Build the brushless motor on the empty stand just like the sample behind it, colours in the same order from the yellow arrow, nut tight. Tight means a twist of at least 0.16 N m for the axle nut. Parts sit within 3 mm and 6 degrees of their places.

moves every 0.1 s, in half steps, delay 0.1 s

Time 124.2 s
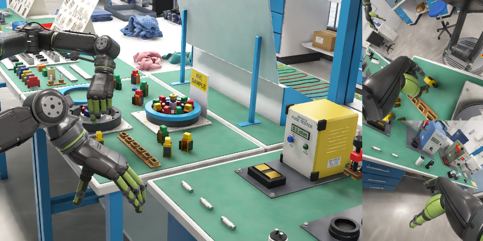C523 R469638475500600500600500504096t515488623i521606624m504606625r487607622l472604602e388606425 L440660630500600500513500599015t515474624i516432626m506456574r490459566l479461560e378613687

L536500402500506500500
L538500402500506498500e582506460
L537502404500506498500e578504456
L537504406500506500500e579504448
L530510419500506500500
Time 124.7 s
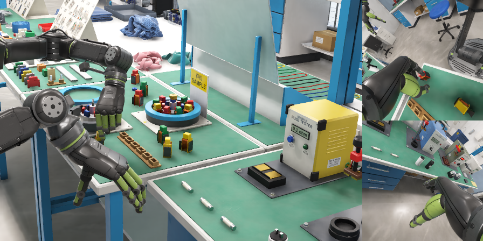C523 R469638475500600500600500504096t515488623i521606624m504606625r487607622l472604602e388606425 L450661603500600501519499598015t515474624i516432626m506456574r490459566l479461560e399616677

L520520442
L509522469498502498500
hold
hold
hold
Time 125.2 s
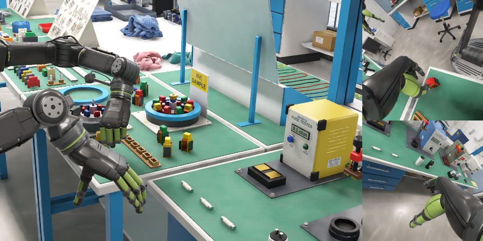C523 R469638475500600500600500504096t515488623i521606624m504606625r487607622l472604602e388606425 L454665592500600500521500598015t515474624i516432626m506456574r490459566l479461560e410619669

L498498500
hold
hold
hold
L496498502
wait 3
L494510503500502500500t500502500i500498500
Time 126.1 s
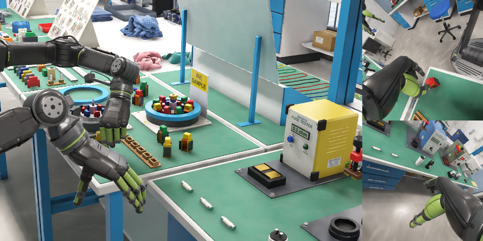C523 R469638475500600500600500504096t515488623i521606624m504606625r487607622l472604602e388606425 L454665592500600500521500598015t515474624i516432626m506456574r490459566l479461560e410619669

L492520505
L494524505i499498500
L498520502
L498512500
L498504500
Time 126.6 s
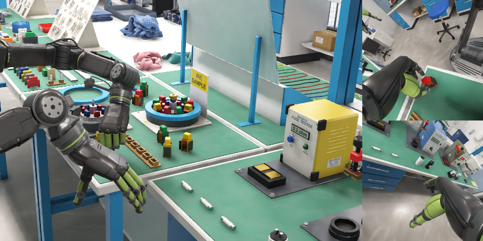C523 R469638475500600500600500504096t515488623i521606624m504606625r487607622l472604602e388606425 L453670592500600500522500598018t515476625i515430626m506456574r490459566l479461560e409621669

hold
hold
Lt500494500i500507500
hold
Li500507500
Lt500495500i501507500
